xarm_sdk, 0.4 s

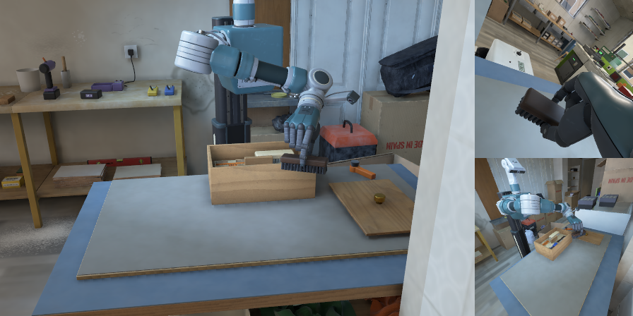R 617 -77 157, 26 -23 -94, 69 -63 35, 20, tips 15 22 124, 16 70 125, 7 45 63, -10 42 56, -22 42 51. Base. Camera 1492 -586 557, -87 33 -36, 36 93 -2
arm.set_servo_cartesian([616.6, -77.2, 157.5, 159.7, 0.0, 47.5])
arm.set_gripper_position(181)
arm.move_thumb(15.2, 21.8, 124.1)
arm.move_index(15.8, 69.7, 124.9)
arm.move_middle(6.6, 44.7, 62.9)
arm.move_ring(-10.2, 42.4, 55.9)
arm.move_little(-21.9, 42.0, 50.6)
base.move(0.0, 0.0, 0.0)

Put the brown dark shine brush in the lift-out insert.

arm.set_servo_cartesian([516.5, -72.2, 176.8, 161.1, 0.9, 67.2])
arm.set_gripper_position(48)
arm.move_thumb(17.0, 41.5, 119.2)
arm.move_index(17.8, 51.3, 119.8)
arm.move_middle(6.6, 44.4, 62.9)
arm.move_ring(-10.2, 43.4, 55.4)
arm.move_little(-21.5, 42.0, 50.4)
base.move(-0.1, 0.0, 0.0)
